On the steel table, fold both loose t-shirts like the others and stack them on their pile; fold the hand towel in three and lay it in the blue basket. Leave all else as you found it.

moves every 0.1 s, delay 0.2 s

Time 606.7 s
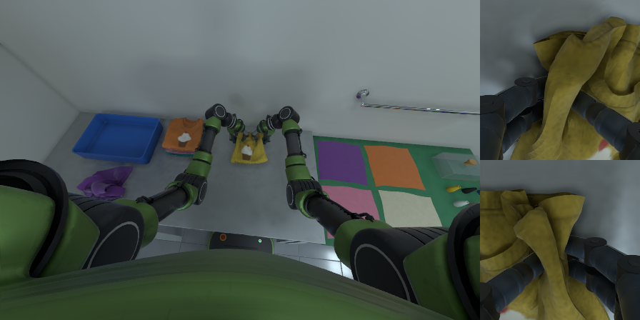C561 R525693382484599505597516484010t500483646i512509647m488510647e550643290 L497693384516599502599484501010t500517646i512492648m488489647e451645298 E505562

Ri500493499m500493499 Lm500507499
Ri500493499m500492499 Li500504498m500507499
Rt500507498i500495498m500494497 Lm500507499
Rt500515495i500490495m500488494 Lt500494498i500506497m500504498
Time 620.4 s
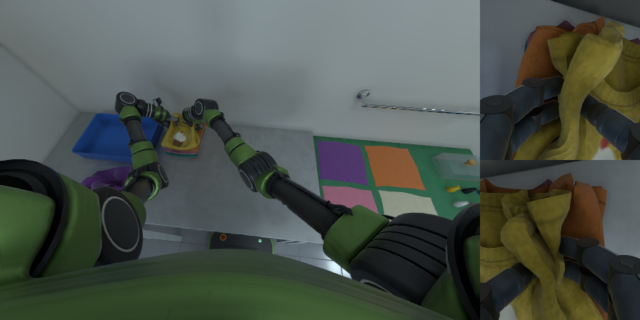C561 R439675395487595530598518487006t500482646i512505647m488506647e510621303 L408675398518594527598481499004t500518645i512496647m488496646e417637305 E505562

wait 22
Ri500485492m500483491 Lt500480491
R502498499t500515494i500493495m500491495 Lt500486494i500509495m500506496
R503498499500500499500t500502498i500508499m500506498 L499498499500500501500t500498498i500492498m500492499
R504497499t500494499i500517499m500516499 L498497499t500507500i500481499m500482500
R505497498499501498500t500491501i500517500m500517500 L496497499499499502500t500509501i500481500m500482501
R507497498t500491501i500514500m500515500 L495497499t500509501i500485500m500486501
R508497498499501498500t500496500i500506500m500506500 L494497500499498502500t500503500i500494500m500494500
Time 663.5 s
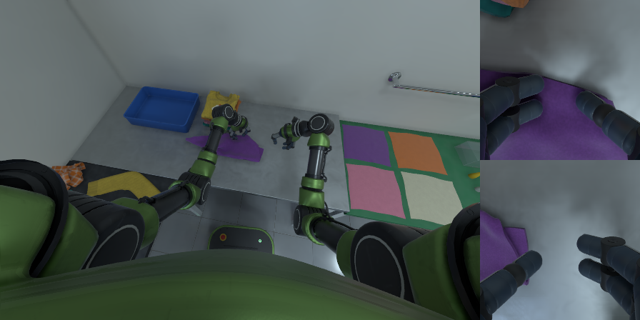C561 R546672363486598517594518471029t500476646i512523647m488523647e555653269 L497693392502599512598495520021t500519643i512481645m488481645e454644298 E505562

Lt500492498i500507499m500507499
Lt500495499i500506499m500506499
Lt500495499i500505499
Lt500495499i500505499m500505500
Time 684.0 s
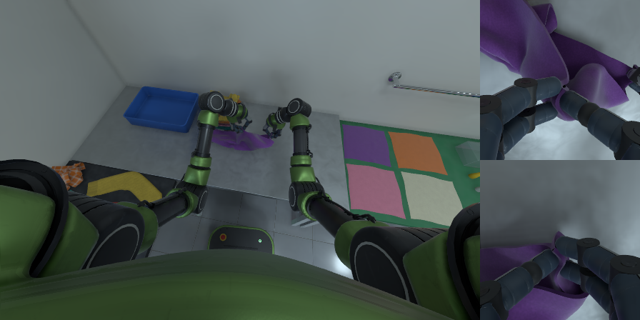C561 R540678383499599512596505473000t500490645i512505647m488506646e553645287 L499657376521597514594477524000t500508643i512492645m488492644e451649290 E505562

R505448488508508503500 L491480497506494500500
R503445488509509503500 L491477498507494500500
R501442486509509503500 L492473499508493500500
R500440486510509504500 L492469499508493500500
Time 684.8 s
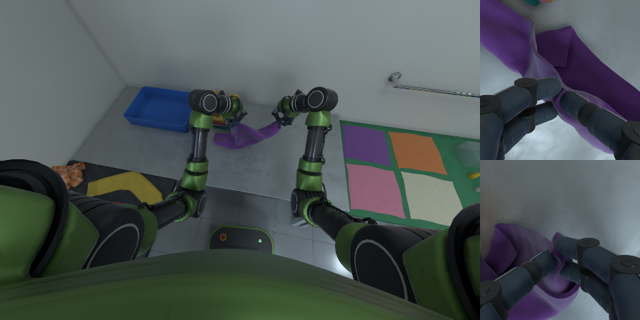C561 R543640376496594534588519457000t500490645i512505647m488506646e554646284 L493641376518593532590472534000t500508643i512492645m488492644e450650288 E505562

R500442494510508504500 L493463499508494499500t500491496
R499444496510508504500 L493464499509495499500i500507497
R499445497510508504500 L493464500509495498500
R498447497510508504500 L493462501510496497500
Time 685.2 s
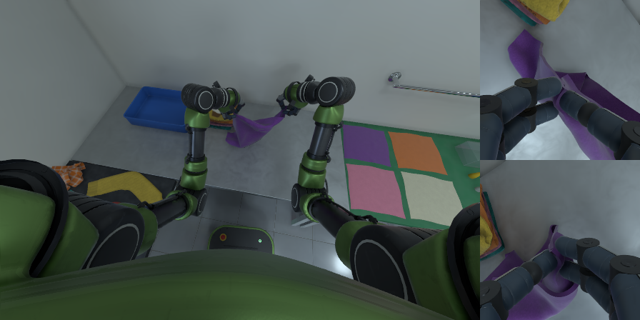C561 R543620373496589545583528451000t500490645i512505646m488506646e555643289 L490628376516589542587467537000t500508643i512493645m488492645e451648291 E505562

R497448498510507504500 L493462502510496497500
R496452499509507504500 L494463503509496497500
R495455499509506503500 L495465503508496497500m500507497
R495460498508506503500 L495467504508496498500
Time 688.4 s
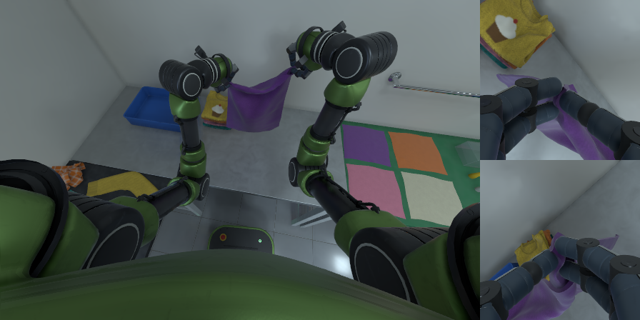C561 R540580373500574567568549446000t500490645i512504646m488506646e551631306 L486597380517574565579450536000t500508643i512493645m488493644e453643301 E505562

hold
hold
hold
hold
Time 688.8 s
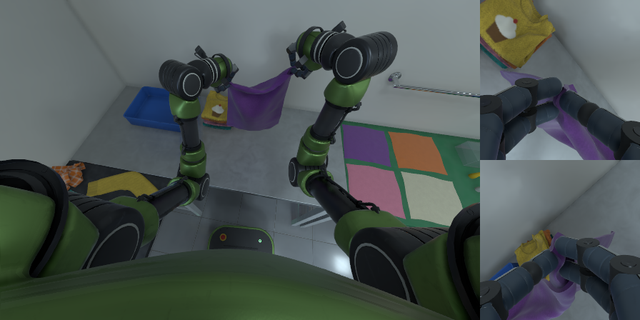C561 R540580373500574567568549446000t500490645i512504646m488506646e551631306 L486597380517574565579450536000t500508643i512493645m488493644e453643301 E505562

hold
hold
hold
hold
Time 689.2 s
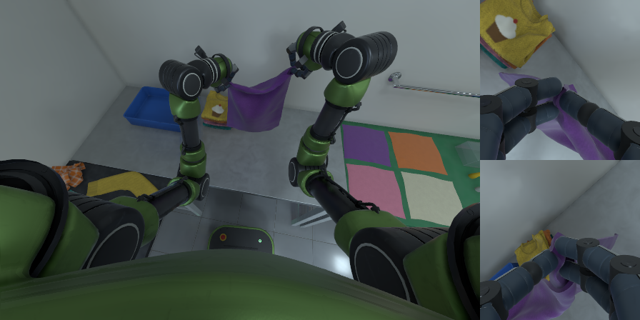C561 R540580373500574567568549446000t500490645i512504646m488506646e551631306 L486597380517574565579450536000t500508643i512493645m488493644e453643301 E505562

hold
hold
hold
hold
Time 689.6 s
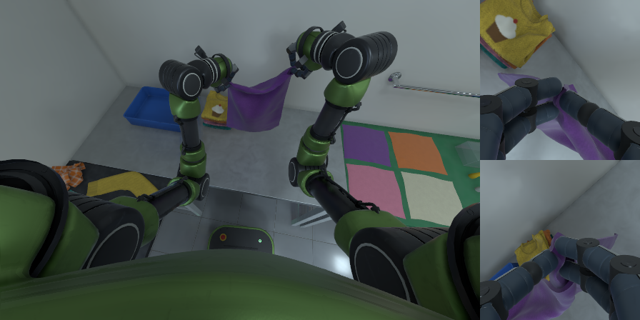C561 R540580373500574567568549446000t500490645i512504646m488506646e551631306 L486597380517574565579450536000t500508643i512493645m488493644e453643301 E505562

hold
hold
B499499499
B491496497
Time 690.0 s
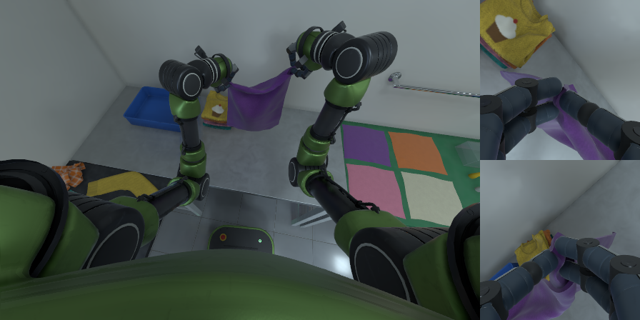C561 R540580373500574567568549446000t500490645i512504646m488506646e551631306 L486597380517574565579450536000t500508643i512493645m488493644e453643301 E505562

L500499498 B479490494
B467485491
B457480488
B449476486
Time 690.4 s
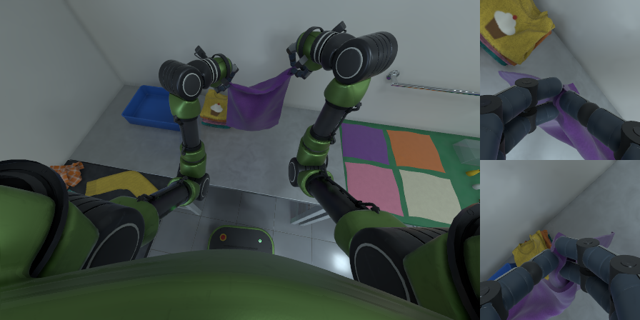C562 R540581372500575567568549445000t500490645i512504646m488506646e554630301 L486598379517574565579450536000t500508643i512493645m488493644e455642296 E505562

B445474485
B444474484
B447476484
B453478486
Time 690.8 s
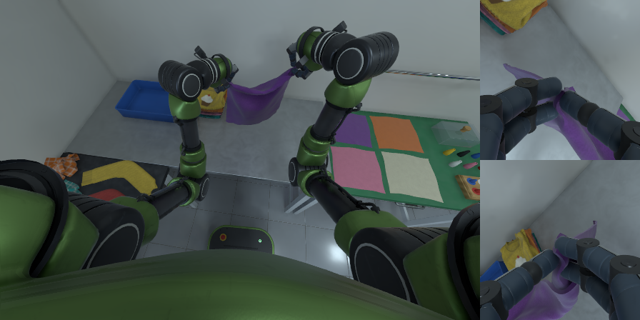C561 R540580373500574567568550446000t500490645i512504646m488506646e553631303 L486597380517574565579450536000t500508643i512493645m488493644e454643299 E505562

B462482489
B472487492
B485493496
hold
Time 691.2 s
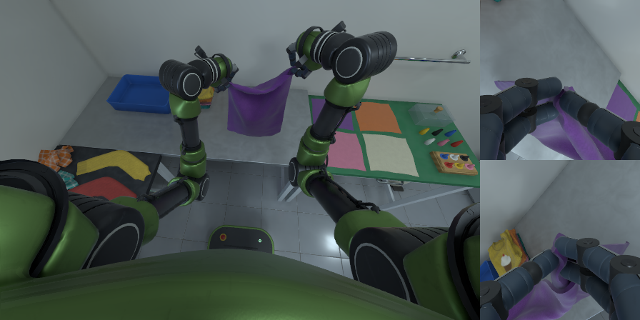C561 R540580374499574567568550446000t500490645i512504646m488506646e551631307 L486597381517574565579450536000t500508643i512493645m488493644e452643303 E505562

hold
hold
hold
hold
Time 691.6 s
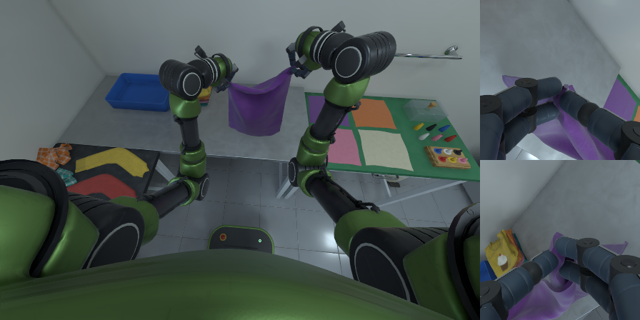C561 R540580374500574567568549446000t500490645i512504646m488506646e552631306 L486598380517574565579450536000t500508643i512493645m488493644e453643301 E505562

hold
hold
hold
hold
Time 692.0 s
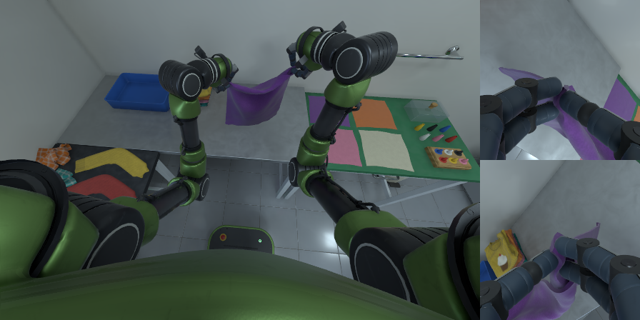C561 R540580373500574567568549446000t500490645i512504646m488506646e551631306 L486597380517574565579450536000t500508643i512493645m488493644e453643302 E505562

hold
hold
hold
hold
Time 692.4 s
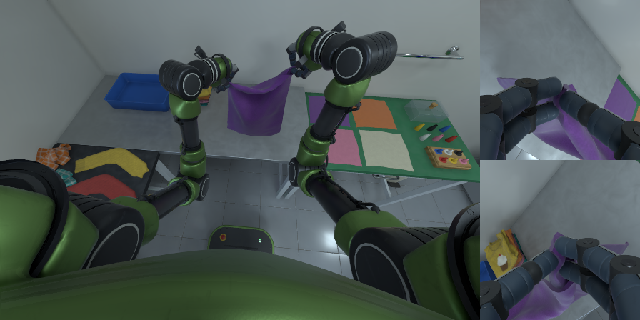C561 R540580373500574567568549446000t500490645i512504646m488506646e552631306 L486597380517574565579450536000t500508643i512493645m488493644e453643301 E505562

hold
hold
R500501498499500500500 L499501498499500500500
R500504496 L498503497
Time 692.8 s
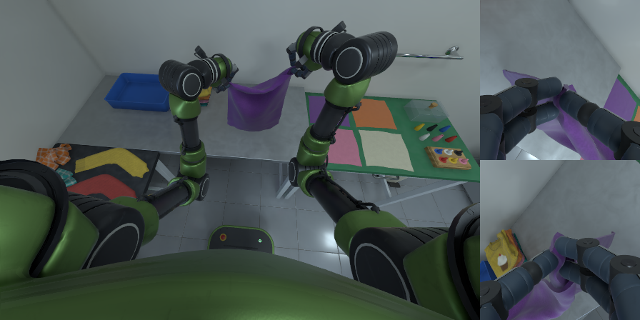C561 R540580373500574567568549446000t500490645i512504646m488506646e551631306 L486597380517574565579450536000t500508643i512493645m488493644e453643301 E505562

R500508494497500500500 L496506494497500500500
R500512492495500501500 L495509492495500501500
R499516490493500501500 L493512489493500501500
R499519488492500501500 L491515488492499501500
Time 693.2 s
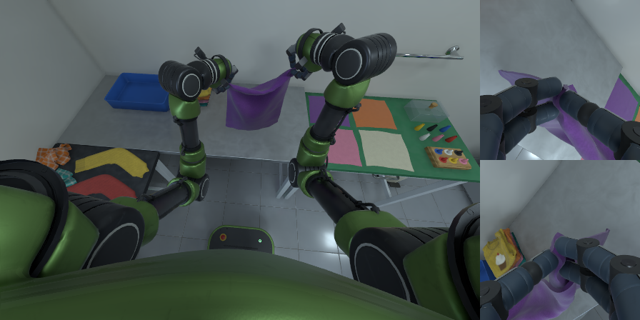C561 R540582372499576565568548445000t500490645i512504646m488506646e552632305 L485599379517575563579451537000t500508643i512493645m488493644e452643301 E505562

R499521487492500501500 L490517487491499501500
R499522486492500501500 L491517487491499501500
R500523486491499501500 L491517487491500501500
R500522487491499501500 L491516487491500501500
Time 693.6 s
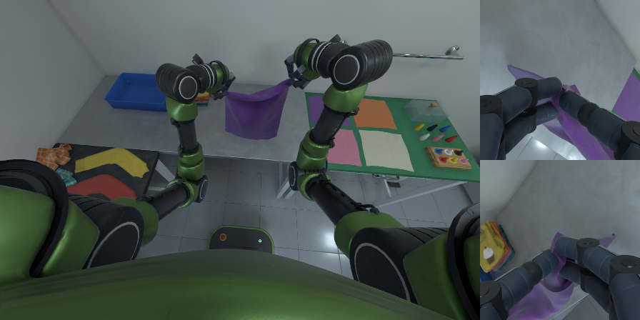C561 R540589368498581558567544441000t500490645i512504646m488506646e552634302 L482604375515581556579456542000t500508643i512493645m488493644e451644299 E505562

R500520488492500501500 L491515488492500501500
R500517489493500501500 L493513490493500501500
R500513492495500500500 L495510492494500501500
R500508494496500500500 L497506494
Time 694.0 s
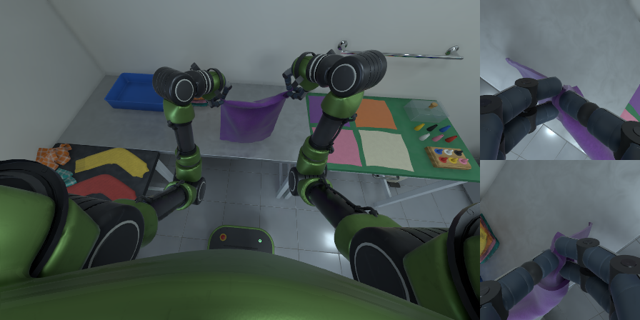C561 R539597364497587550567539437000t500490645i512504646m488506646e552637298 L479610371514587548580461546000t500508643i512493645m488493645e449645297 E505562

R500504496 L498503496
hold
hold
hold
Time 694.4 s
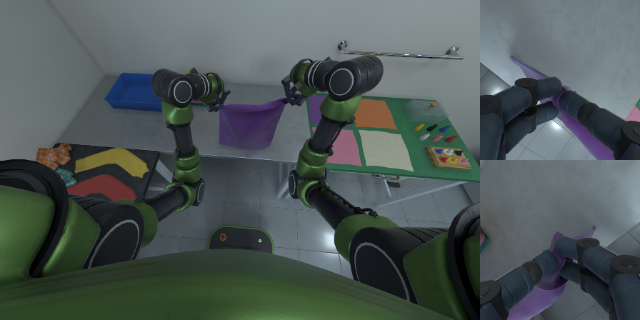C561 R539600363497589546567536435000t500491645i512504646m488506646e552638298 L478613370514589544580464548000t500508643i512493645m488493645e449646297 E505562

hold
hold
hold
hold
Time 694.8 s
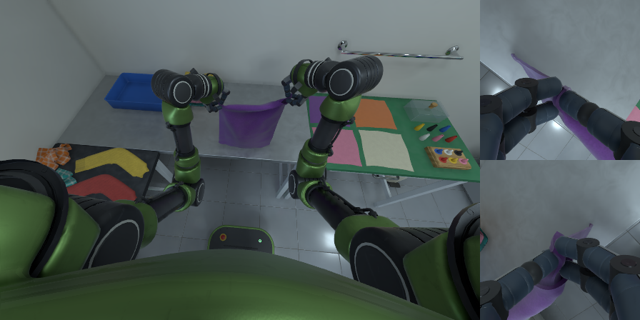C561 R539600363497589546567536435000t500491645i512504646m488506646e552638298 L478613369514589544580464548000t500508643i512493645m488493645e449646297 E505562

hold
hold
hold
hold
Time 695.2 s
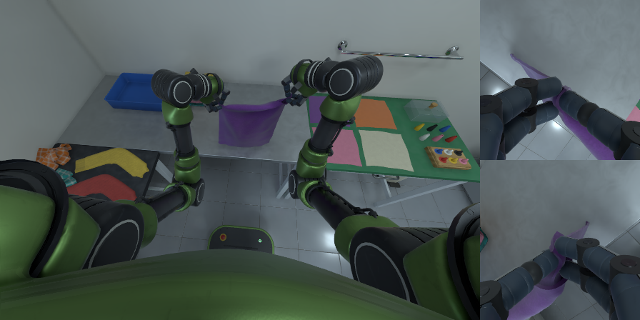C561 R539600363497589546567536435000t500491645i512504646m488506646e552638298 L478613369514589544580464548000t500508643i512493645m488493645e449646297 E505562

hold
hold
hold
hold
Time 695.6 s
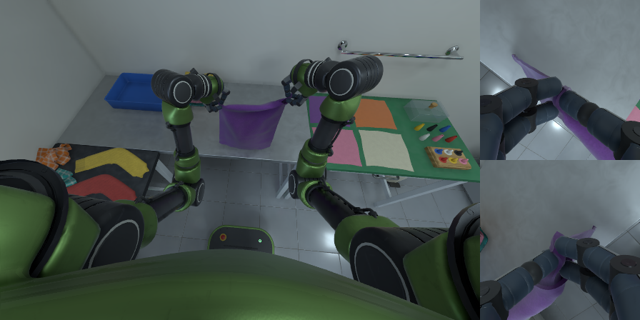C561 R539600363497589546567536435000t500491645i512504646m488506646e552638298 L478613369514589544580464548000t500508643i512493645m488493645e449646297 E505562

hold
hold
hold
hold
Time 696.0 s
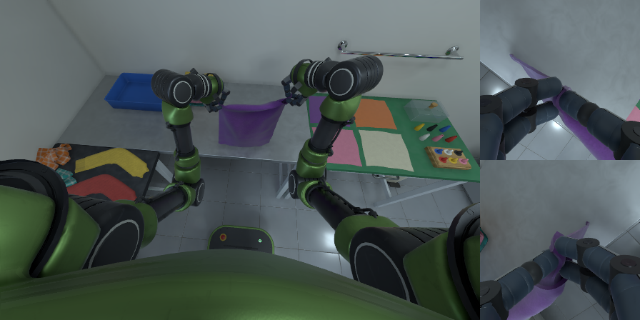C561 R539600363497589546567536435000t500491645i512504646m488506646e552638298 L478613369514589544580464548000t500508643i512493645m488493645e449646297 E505562

hold
hold
hold
hold
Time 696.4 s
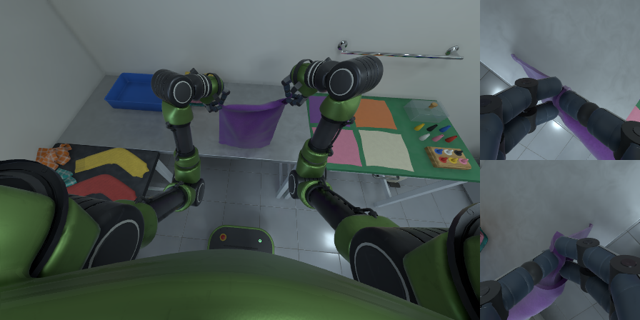C561 R539600363497589546567536435000t500491645i512504646m488506646e552638298 L478613369514589544580464548000t500508643i512493645m488493645e449646297 E505562

hold
R500500499 L500500500
R500501500 L500501501
R500503502 L500503502
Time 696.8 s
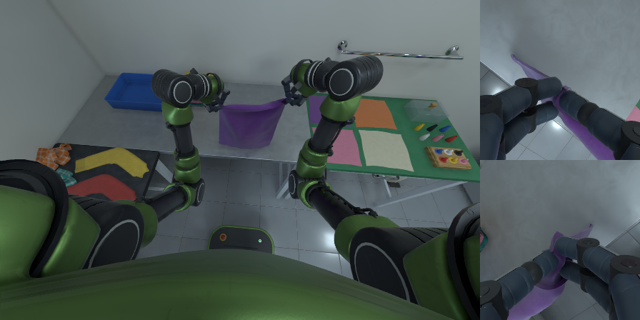C561 R539600363497589546567536435000t500491645i512504646m488506646e552638297 L478613369514589544580464548000t500508643i512493645m488493645e449646297 E505562

R500505504 L500505503499500500500
R501507506 L500507506
R501509509499500500500 L501508509
R502510512 L501510513499500500500
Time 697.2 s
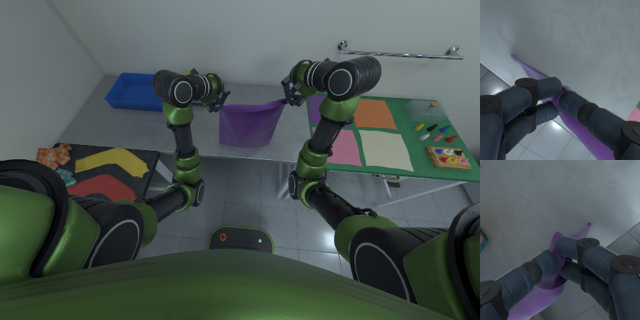C561 R539601364497589546567536435000t500491645i512504646m488506646e552639297 L478614371514589544580464548000t500508643i512493645m488492645e449646296 E505562

R502511516499500500500 L501511516
R502511522499500501500 L502511522
R502511529 L503511528499500500500
R503510534499500500500 L503511534
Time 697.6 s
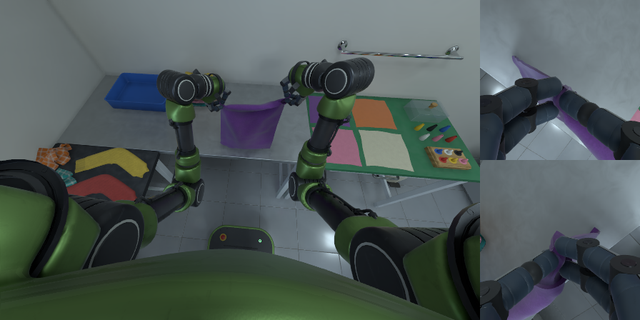C561 R540605369496589545567535435000t500491645i512504646m488506646e552639296 L478618376514590542580465548000t500508643i512493645m488492645e448646297 E505562

R503511537 L503511538
R504513538499500500500 L503512538499499500500
R503515537 L503515536
R503519534 L503519534
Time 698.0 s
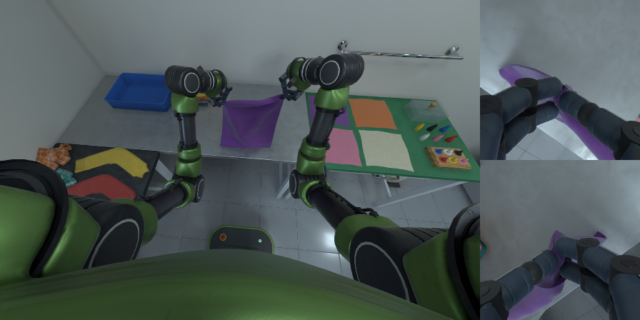C561 R541609381496590543567534434000t500491645i512504646m488506646e553637299 L480622388513590541580466549000t500508643i512493645m488492645e449643302 E505562

R503522532500500500500 L503523532500500500500t500491496
R503525531 L503526532
R503527532499500500500 L503527532499500500500
R503529532 L503528532
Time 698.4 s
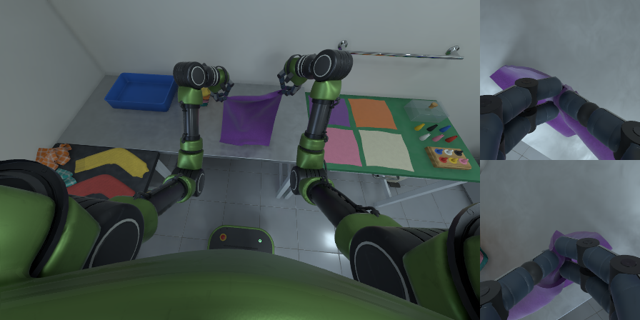C561 R543616393496591542567534434000t500491645i512504646m488506646e553635300 L481629400513591540580467550000t500508643i512493645m488492645e449641305 E505562

R503529532499500500500 L503529531499500500500
R503530531 L503530531
R503529530499500500500 L503529530499500500500
R503528528 L502529528
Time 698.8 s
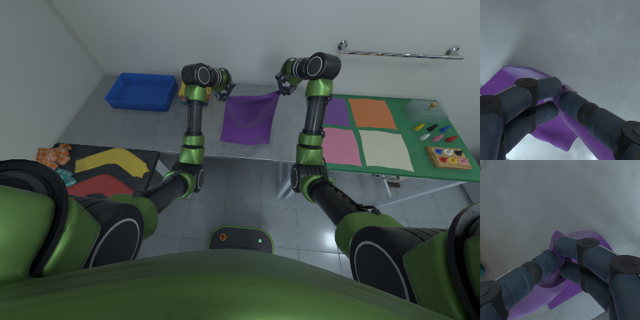C561 R544626404496592540567532433000t500491645i512504646m488506647e554634302 L482639411513592538580468550000t500508643i512493645m488492645e449638308 E505562

R502527526 L502526526
R502524522500501500500 L502524522500500500500
R502520519 L502520519500500500500
R501517515500500500500 L501517515
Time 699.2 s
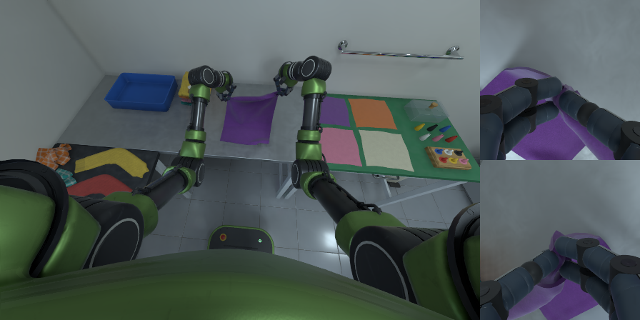C561 R545636414496592539567531433000t500491645i512504646m488506647e554631305 L484649421513592537580468551000t500508643i512493645m488492645e450635312 E505562

R501513511 L501513511500500500500
R501509508500500501500 L501509508500500500500
R501505504 L500505504
R500503502 L500502502
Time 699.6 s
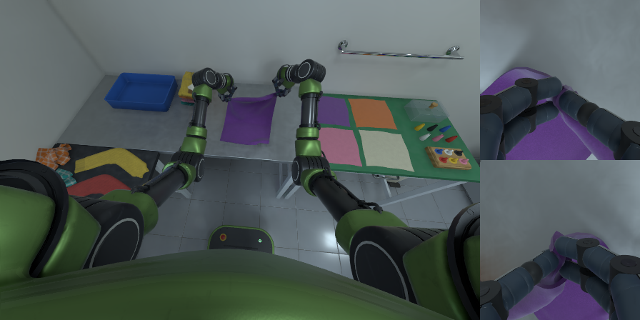C561 R546642419496592539567531433000t500491645i512504646m488506647e554630306 L484655426513592537580469551000t500508643i512493645m488492645e450633314 E505562

hold
hold
hold
hold
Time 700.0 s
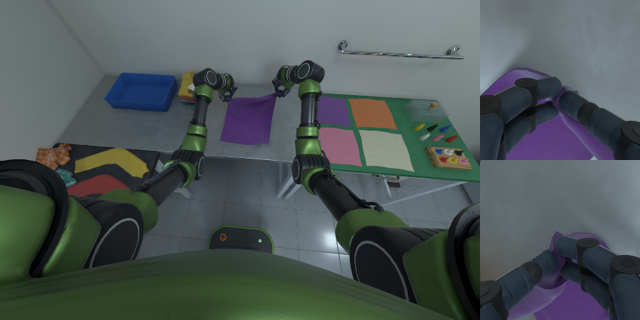C561 R546644421495592539567532433000t500491645i512504646m488506647e555629307 L484656428513592536580469551000t500508643i512493645m488492645e450632315 E505562

hold
R500499498
L500499498
R500499497 L500499497 B501500500
R500498496 L500500496 B503500500
R500499495 L500500495 B504500500
R500499494 L500500494 B505500500
R500499493 L499499492 B505500500
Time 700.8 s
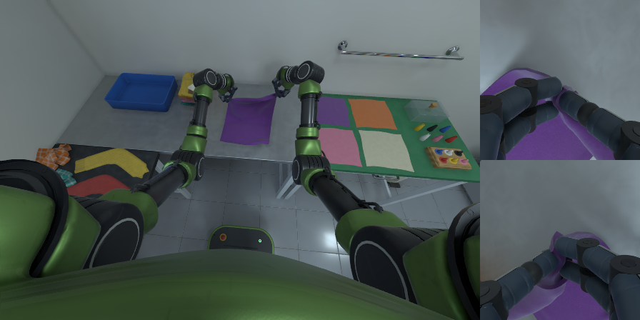C561 R546643420495592539567532433000t500491645i512504646m488506647e555630306 L484656427513592537580469551000t500508643i512493645m488492645e450633315 E505562

R500499491 L499499491 B506501500
R500499490 L499499490 B507501500
R499499488 L499499489 B509500500
R499499488 L500499488 B509500500
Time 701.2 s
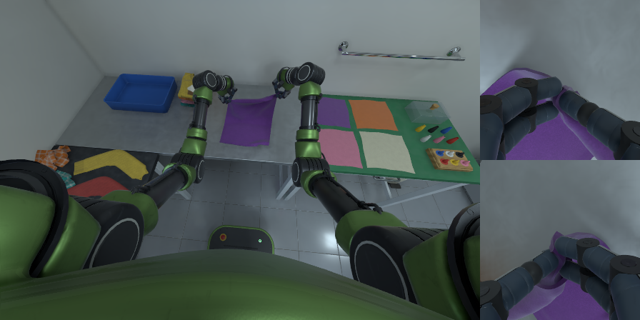C561 R546643418495592539567532433000t500491645i512504646m488506647e554631305 L484656425513592537580469551000t500508643i512493645m488492645e450634313 E505562

R500499487 L501500487 B510501500
R500499486 L500499486 B511501500
R499499485 L499499484 B512500500
R499499484 L499499484 B512500500
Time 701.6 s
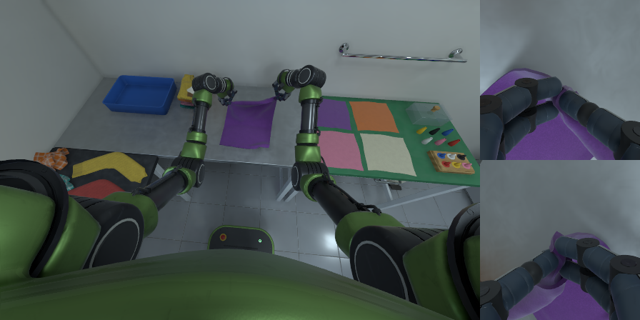C561 R545643414495592539567532433000t500491645i512504646m488506647e554633302 L484656421513592537580469551000t500508643i512493645m488492645e449636310 E505562

R499500483 L500499483 B512501500
R499500482 L499499482 B513501500
R499499481 L499499481 B514500500
R499499481 L499499481 B515500500
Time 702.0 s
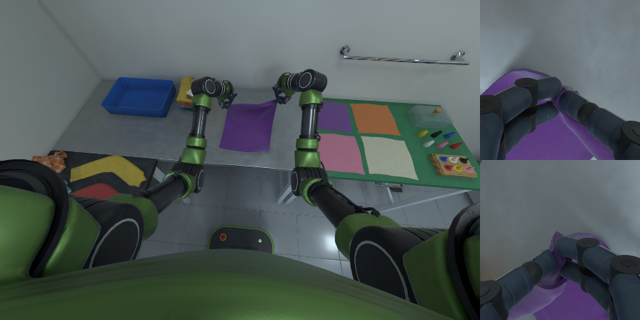C561 R545643409495592539567532433000t500491645i512504646m488506647e554637298 L484656416513592537580469551000t500508643i512493645m488492645e449640306 E505562

R500499480499500500500 L500500481 B516501500
R499500480 L499500480499500500500 B516501500
R499499479 L498499479 B516501500
R499499478 L499499478 B516501500
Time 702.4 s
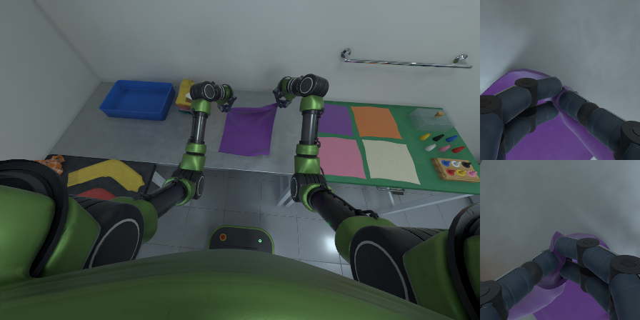C561 R545643402495592538567532432000t500491645i512504646m488506647e554640294 L483656409513592536580469551000t500508643i512493645m488492645e448644300 E505562

R499498478 L499499477 B517501500
R499499478 L499500477 B517501501
R499500478 L499499478 B517501501
R499500477 L499499478 B517500500
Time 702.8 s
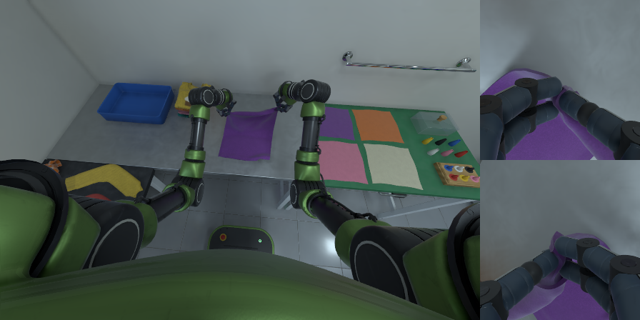C561 R544643395495592538567532432000t500491645i512504646m488506647e553644289 L483656402513592536580469551000t500508643i512493645m488492645e448647295 E505562

R499499477 L499499478 B517500500
R500499477 L499499477 B517501500
R499499477 L499499477 B518501500
R498500477 L498500477 B518501500
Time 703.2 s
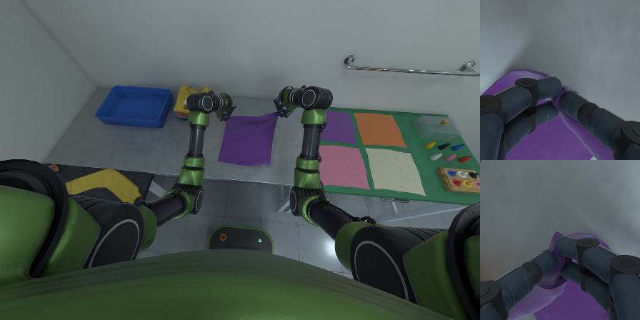C561 R544643388495592538567531432000t500491645i512504646m488506647e553646284 L482656395513592536580469551000t500508643i512493645m488492645e447649290 E505562

R499500478 L499500478 B517501500
R499500478 L499500478 B516501500
R499499478 L499499478 B517501500
R499499478 L499499478 B517501500
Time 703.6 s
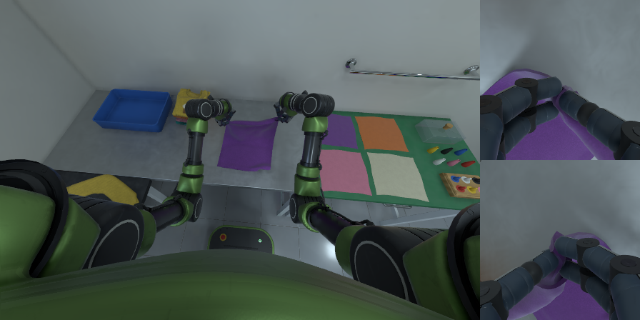C561 R543643380495592538567531432000t500491645i512504646m488506647e553649277 L482656387513592536580469551000t500508643i512493645m488492645e446652283 E505562

R499499480 L499499479 B516500500
R499500480 L499499480 B515500500
R500499480 L500499480 B515501500
R500499480 L500499480 B514501500
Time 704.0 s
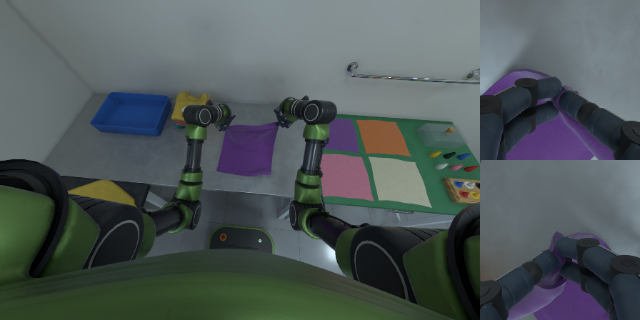C561 R543643373495592538567531432000t500491645i512504646m488506647e552651272 L481656380513592536580469551000t500508643i512493645m488492645e445654277 E505562

R499499481 L499500481 B514501500
R499500482 L499499482 B513501500
R499499483 L499500483 B513500500
R499499484 L499499485 B512500500
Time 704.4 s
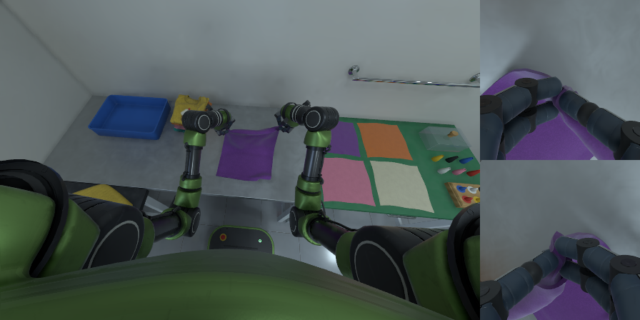C561 R542643367495592538567531432000t500491645i512504646m488506647e552653268 L481656374513592536580469551000t500508643i512493645m488492645e444655272 E505562

R500499485 L499500485 B511500500
R499500486 L499499486 B510501500
R499499486 L499499486 B509501500
R499499488 L499499488 B509501500
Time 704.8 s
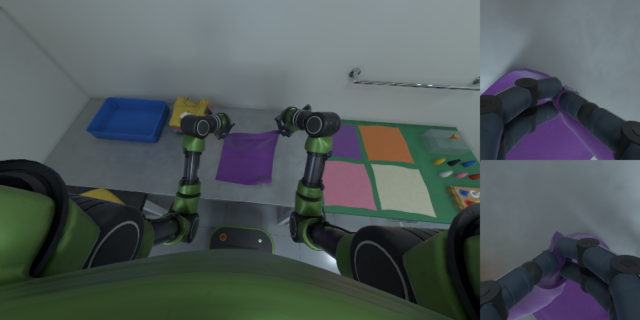C561 R542643362495592538567531432000t500491645i512504646m488506647e552654264 L480656369513592536580469551000t500508643i512493645m488492645e443656268 E505562

R499499489 L499500489 B508500500
R500500491 L500499491 B507500500
R500500491 L500499491 B506500500
R500499492 L500499492 B505500500
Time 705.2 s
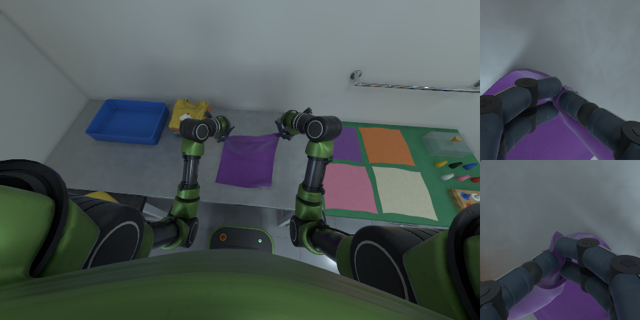C561 R542643358495592538567531432000t500491645i512504646m488506647e552655261 L480656365513592536580469551000t500508643i512493645m488492645e443656265 E505562

R499499493 L500500493 B504500500
R500499495 L500499495
R500499496 B502500500
R500499497 L500499497
